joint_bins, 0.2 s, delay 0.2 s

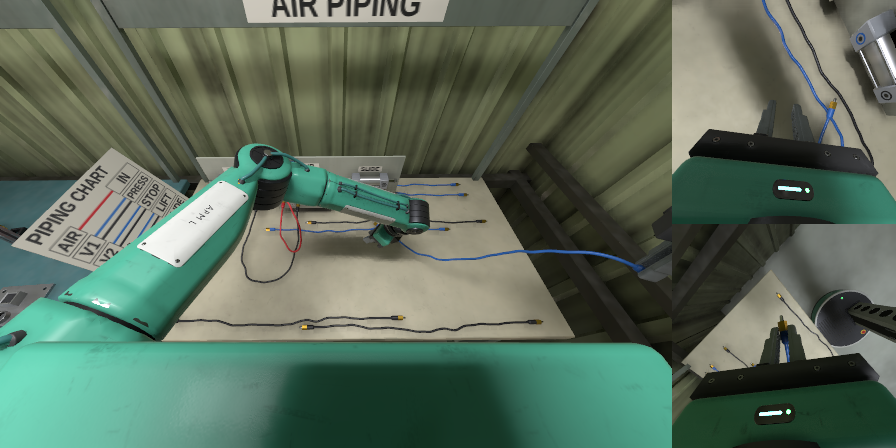R joints 98 106 -81 132 -86 112 -35, 294 -530 343, -9 -15 -98, -87 50 0, 13. L joints 82 -13 -115 73 71 -91 146, 541 -114 70, 29 41 -87, 81 -59 -1, 24. Torso joints 768. Base. Head 0 53. Camera 129 -4 690, 60 0 -80, 0 -100 0

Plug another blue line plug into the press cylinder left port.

128 128 128 128 128 128 128 0 128 128 128 128 128 128 128 55 128 128 128 128 128 128
